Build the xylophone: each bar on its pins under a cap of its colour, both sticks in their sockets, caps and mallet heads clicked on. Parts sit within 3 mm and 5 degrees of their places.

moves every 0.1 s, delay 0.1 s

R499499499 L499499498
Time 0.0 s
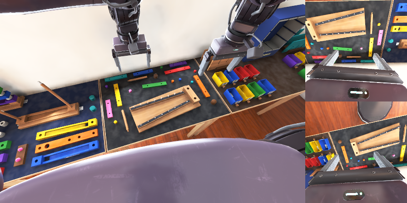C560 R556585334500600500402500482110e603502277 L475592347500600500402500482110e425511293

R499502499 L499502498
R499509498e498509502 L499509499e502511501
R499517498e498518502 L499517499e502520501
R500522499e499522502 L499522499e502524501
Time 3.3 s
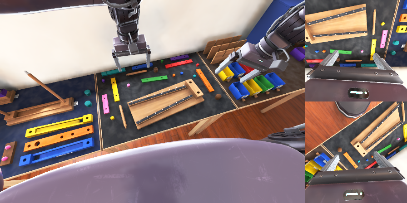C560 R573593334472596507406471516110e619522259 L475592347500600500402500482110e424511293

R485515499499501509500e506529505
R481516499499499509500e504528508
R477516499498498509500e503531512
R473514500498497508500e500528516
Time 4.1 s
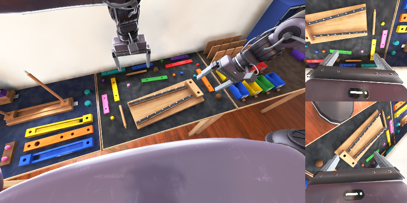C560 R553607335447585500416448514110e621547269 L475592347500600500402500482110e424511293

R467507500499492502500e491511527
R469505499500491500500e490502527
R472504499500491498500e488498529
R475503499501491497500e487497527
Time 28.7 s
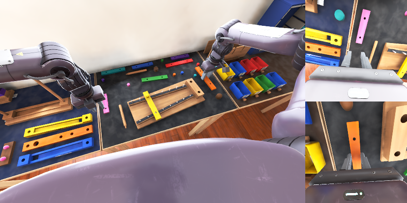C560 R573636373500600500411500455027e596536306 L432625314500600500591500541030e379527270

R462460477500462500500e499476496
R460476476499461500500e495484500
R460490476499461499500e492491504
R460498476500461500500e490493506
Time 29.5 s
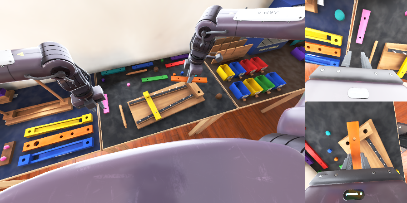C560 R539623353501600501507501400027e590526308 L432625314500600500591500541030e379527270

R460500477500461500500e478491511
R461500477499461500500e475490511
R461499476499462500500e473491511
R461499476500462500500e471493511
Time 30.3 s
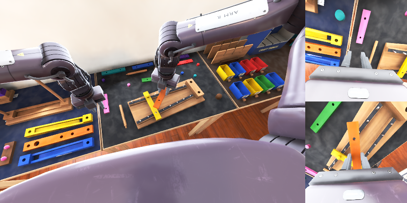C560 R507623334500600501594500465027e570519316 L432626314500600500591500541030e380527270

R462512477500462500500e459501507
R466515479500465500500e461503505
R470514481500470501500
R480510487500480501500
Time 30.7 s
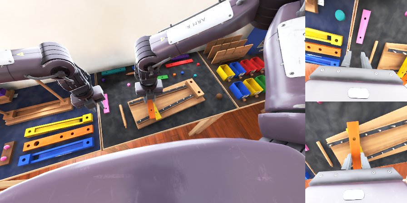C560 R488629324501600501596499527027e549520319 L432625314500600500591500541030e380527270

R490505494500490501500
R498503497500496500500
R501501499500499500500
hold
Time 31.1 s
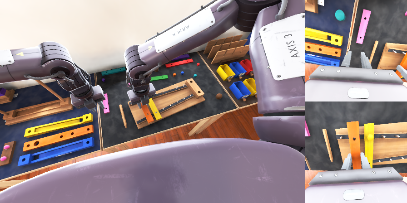C560 R484632321500600501591500541027e546520319 L432625314500600500591500541030e380527270

hold
hold
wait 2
R503499500
hold
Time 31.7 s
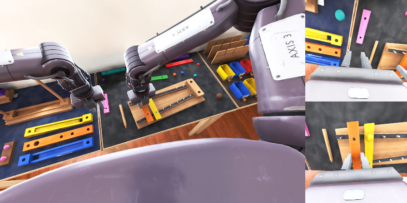C560 R484632321500600500591500541027e546521319 L432625314500600500591500541030e380527270

hold
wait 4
R501502499
R501506499
R501509500
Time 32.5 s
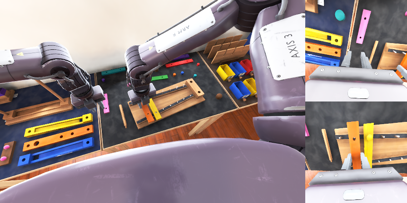C560 R484632322500600500591500541027e546521319 L432625314500600500591500541030e380527270

R501511500
R500510499
R500509499500500500510
R501506499
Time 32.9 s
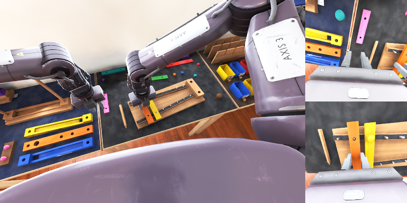C560 R484637322500600500591500541027e545524320 L432625314500600500591500541030e380527270

R502504499
hold
hold
hold
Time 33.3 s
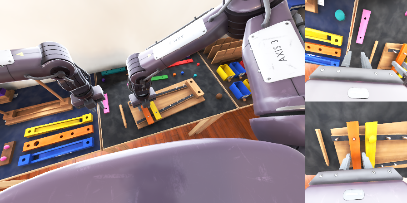C560 R484639322500600500591500541037e544525320 L432625314500600500591500541030e380527270

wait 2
R501491499
R501481499500500500506
R501473500
R501470502500498500500e506480494
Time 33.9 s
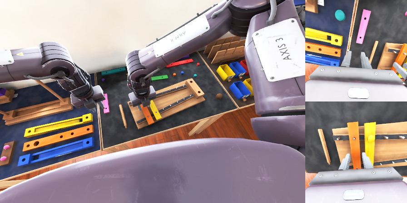C560 R484633322500600500591500541037e547521319 L432625314500600500591500541030e380527270

R504479511500491500500
R507492523500483500500
R512499539499474500500
R514501551500466500500e502501500
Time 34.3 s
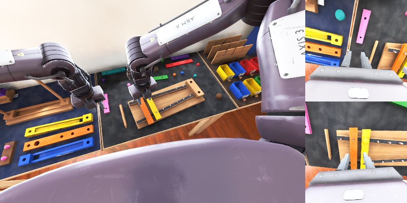C560 R486627327500600500585500553043e548517318 L432626314500600500591500541030e380527271

R515507555500462500500e503516506
R516513555500461500500e502528510
R517517556501461500500e498532510
R517519555501461500500e492535509
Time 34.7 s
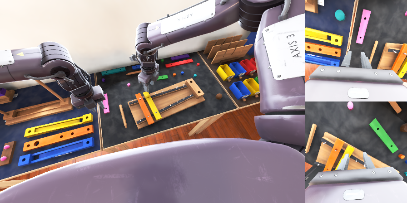C560 R492630351500600500545500589043e549522320 L432625314500600500591500541030e380527270

R515520551500463500500e485536507
R513519543500468500500e479534504
R508513528501479500500e484525502
R504507514501489500500e488515501
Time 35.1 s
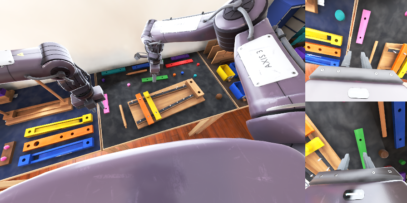C560 R499639375500600499489501599043e543538322 L432625314500600500591500541030e380527270

R502502504e492508500
R501500499501499500500
hold
hold
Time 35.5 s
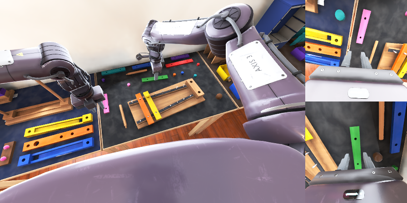C560 R499640377500600500482500598043e542540323 L432625314500600500591500541030e380527270

hold
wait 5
R500503499
R500507500
R500512500
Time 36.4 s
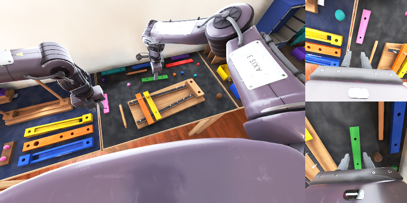C560 R499641378500600500482500598043e542540323 L432625314500600500591500541030e380527270

R501514499500500500460e493517500
R501511498500500500460e495517500
R501507498500500500460e495512499
R501503498e495506499
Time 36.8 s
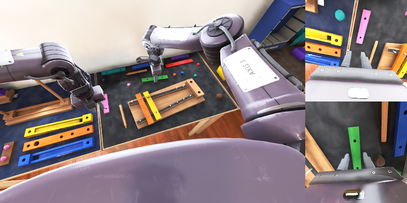C560 R499646378500600500483500598043e541545323 L432625314500600500591500541030e380527270

Re495501499
R501499499500500501470
hold
hold
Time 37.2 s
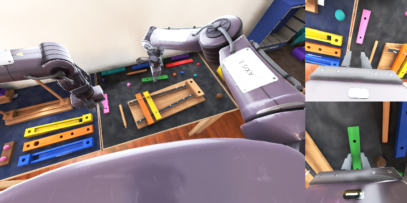C560 R499647378500600500482500598027e541546323 L432625314500600500591500541030e380527270

hold
R501491498
R501481496500502500500
R502468488500509500500
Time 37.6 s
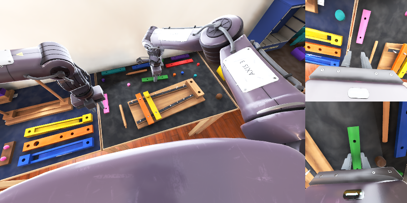C560 R499645378500600500483500598027e542543323 L432625314500600500591500541030e380527270

R503461478500516500500
R505470466500526500500
R506486456499534500500
R507495452500538500500e531499497
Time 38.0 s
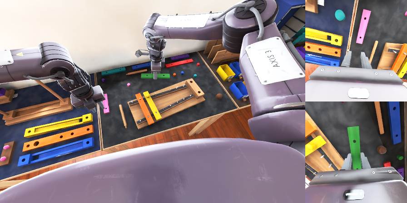C560 R500632369500600501507499600027e553536323 L432625314500600500591500541030e380527270

R506499451500539500500e527498496
R506500451499539500500e520497496
R506500451499539500500e517498496
R505499455500536500500e516499496
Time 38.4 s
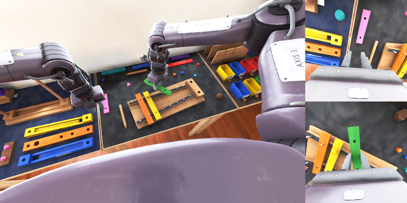C560 R502632348500600501561500579027e566535321 L432625314500600500591500541030e380527270

R504499461500531500500e510495497
R503500474499521500500e502496499
R502500487499511500500e500500500
R501500494e500501500
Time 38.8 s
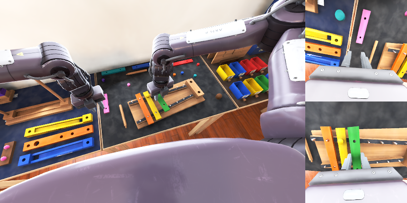C560 R504632331500600500590500543027e571534320 L432626314500600500591500541030e380527270

R500500498500501500500
hold
R501499499
hold
hold
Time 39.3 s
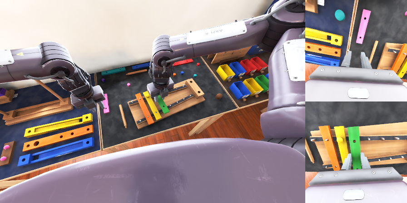C560 R504632330500600500591500541027e571534319 L432625314500600500591500541030e380527270

hold
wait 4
R500502499
R500506500
R500510500
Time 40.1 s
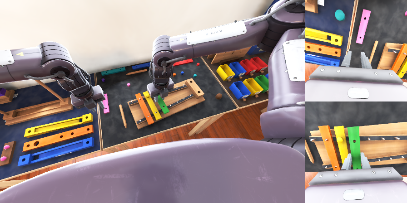C560 R504632330500600500591500541027e571534319 L432625314500600500591500541030e380527270

R501512499
R501511499
R501509499500500500510
R500506499
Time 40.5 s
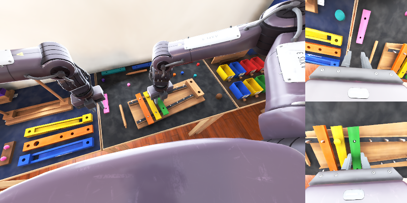C560 R504638330500600500591500541027e570537320 L432625314500600500591500541030e380527270

R500503500
R501501500
R501500499
hold
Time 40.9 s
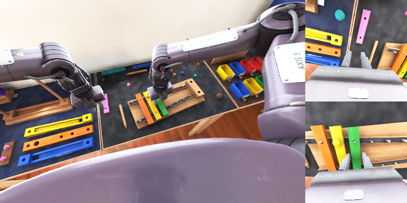C560 R504639331500600500591500541037e569538320 L432625314500600500591500541030e380527270

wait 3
R501491500500500500496
R502482502
R506479511
R512481522
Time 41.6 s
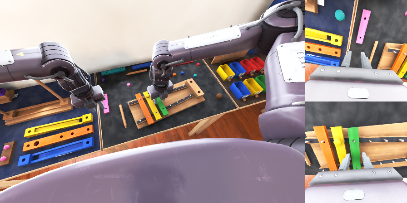C560 R504634332500600500591500541033e571535319 L432625314500600500591500541030e380527270

R519488537
R524497548500499500500e504496498
R527502554e499498500
R528504556e493503503
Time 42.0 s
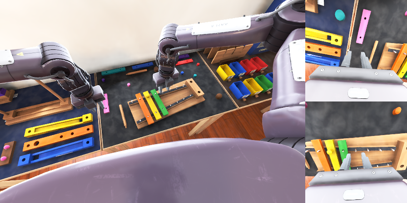C560 R513630350500600500591500542033e573532318 L432625314500600500591500541030e380527270

R528509555501499500500e488507505
R527514554
R525515550
R521514542
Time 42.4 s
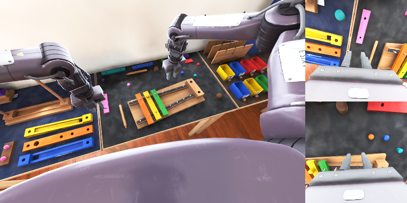C560 R526635374500600500591500543033e567537321 L432625314500600500591500541030e379527270

R514510528501499500500
R507505513
R503502504
hold
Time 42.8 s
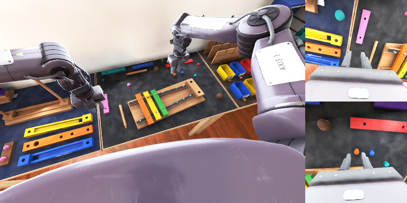C561 R531639385500600500590500543033e561540322 L432625313500600500591500541030e380527270

hold
hold
hold
hold
R500503498
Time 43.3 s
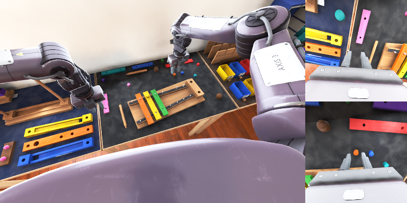C560 R531639385500600500590500543033e561541322 L432625314500600500591500541030e380527270

R500508498
R500513499499500500500
R500515499499500500467
R500512499
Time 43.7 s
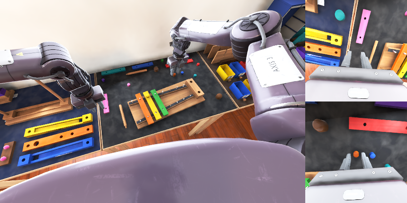C560 R531644386500600499590500543033e559543322 L432625314500600500591500541030e379527270

R501507498
R501502498
hold
hold
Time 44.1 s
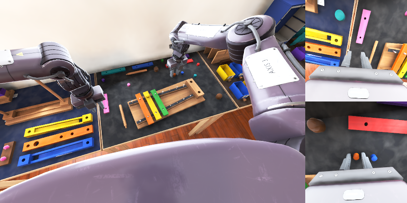C560 R531647386500600500590500543033e558545323 L432625314500600500591500541030e379527270

hold
hold
hold
hold
R497492495
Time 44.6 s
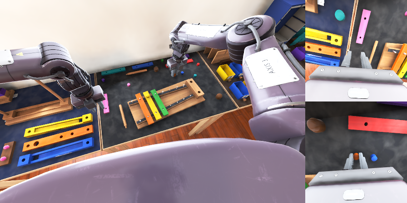C560 R531647386500600500590500543017e558545323 L432625314500600500591500541030e380527270

R492482490
R482468480500501500500
R471459469500501500500
R462464461
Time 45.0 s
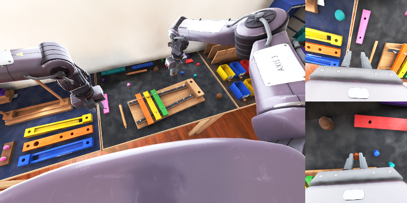C561 R525637379500600500590500543017e564537321 L432625313500600500591500541030e379527270

R458477457e496486499
R456490456e490493501
R456497456500501500500e484500503
R456500455e482502503
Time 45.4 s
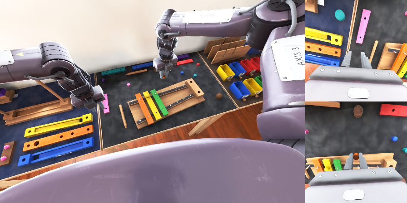C560 R506629361500600500591500542017e562533321 L432625314500600500591500541030e380527270

R457500455
R458500456e471497502
R460501459499501500500e468495501
R468503467e472499500
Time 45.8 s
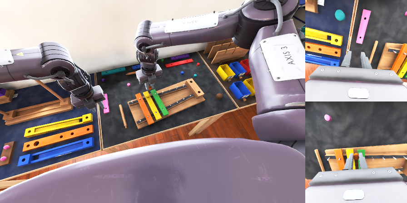C560 R489629344500600500591499542017e554532322 L432625314500600500591500541030e380527270

R478505477
R490505488
R498503496
hold
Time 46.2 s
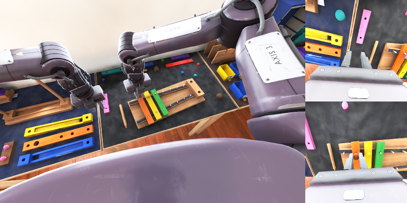C560 R478631334501600500591500541017e545533322 L432625314500600500591500541030e380527270

hold
hold
hold
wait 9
R502502500
